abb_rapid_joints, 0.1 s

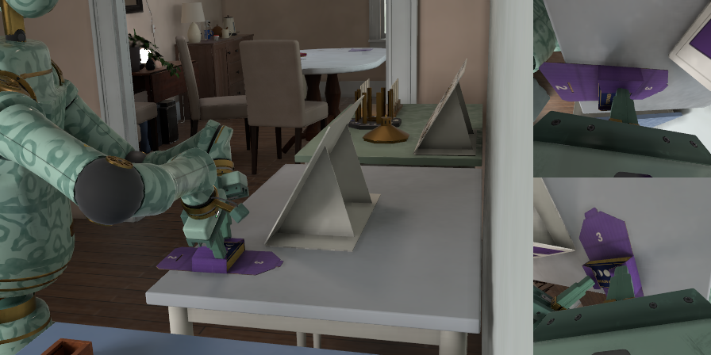R joints 75 54 -88 123 -136 64 83, 446 -137 44, 23 41 -88, -43 -77 -47, 0. L joints 47 10 -45 97 88 -108 -28, 469 -40 47, -1 -53 -85, 88 -40 25, 0. Torso joints 266. Base. Camera 340 -1429 530, 15 95 -26, 98 -17 -5
T_ROB_R: MoveAbsJ [75.3,54.2,-88.0,122.6,-135.5,64.4,83.2], vmax, fine, tool0;
T_ROB_R: g_MoveTo 0.0;
T_ROB_L: MoveAbsJ [46.7,9.5,-44.7,96.8,88.2,-107.6,-28.2], vmax, fine, tool0;
T_ROB_L: g_MoveTo 0.0;
Set_torso [266.0];
Set_base [0.0,0.0,0.0];

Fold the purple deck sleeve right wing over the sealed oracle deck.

T_ROB_R: MoveAbsJ [75.1,54.2,-88.1,122.5,-135.6,64.2,83.2], vmax, fine, tool0;
T_ROB_L: MoveAbsJ [46.7,9.5,-44.6,96.6,88.3,-107.6,-28.4], vmax, fine, tool0;
Set_base [-0.1,-0.1,0.0];
